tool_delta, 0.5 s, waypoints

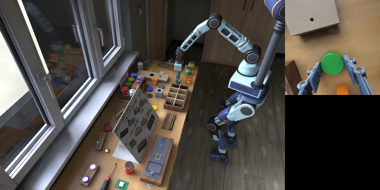R 274 1188 1548, 0 100 0, 32 0 95, 54. Base. Camera 1214, -2 66 75, 100 3 0

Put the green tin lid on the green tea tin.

R497506470499499500490
